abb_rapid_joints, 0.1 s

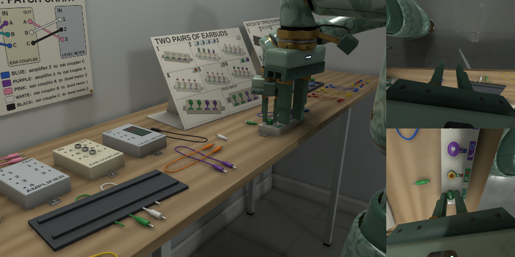R joints 77 8 -85 93 105 -112 -151, 427 30 43, -1 1 -100, -100 -2 1, 19. L joints 83 101 -68 132 133 -113 -138, 308 426 189, -1 0 -100, 45 89 0, 29. Torso joints 287. Base. Camera 211 1090 405, 38 -86 -35, -92 -40 0
T_ROB_R: MoveAbsJ [77.3,8.1,-85.5,93.1,105.3,-111.8,-151.2], vmax, fine, tool0;
T_ROB_R: g_MoveTo 19.2;
T_ROB_L: MoveAbsJ [82.8,100.9,-68.4,132.2,133.1,-113.0,-137.9], vmax, fine, tool0;
T_ROB_L: g_MoveTo 29.3;
Set_torso [287.4];
Set_base [0.0,0.0,0.0];

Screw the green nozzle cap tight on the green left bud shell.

T_ROB_R: MoveAbsJ [78.2,8.2,-86.6,93.1,105.2,-110.2,-140.1], vmax, fine, tool0;
T_ROB_R: g_MoveTo 10.2;
